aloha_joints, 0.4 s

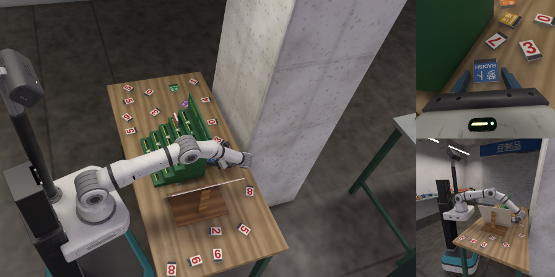R joints 11 72 57 43 80 44, 704 21 18, -20 72 -66, 96 27 0, 72. Torso joints 478. Base. Camera -121 -819 1572, 43 48 -77, 82 -56 11
[0.200, 1.263, 0.999, 0.744, 1.404, 0.766, 0.65, 0.478, 0.000, 0.000, 0.000]

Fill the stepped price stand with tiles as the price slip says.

[0.200, 1.263, 0.997, 0.744, 1.406, 0.768, 0.31, 0.478, 0.000, 0.000, 0.000]
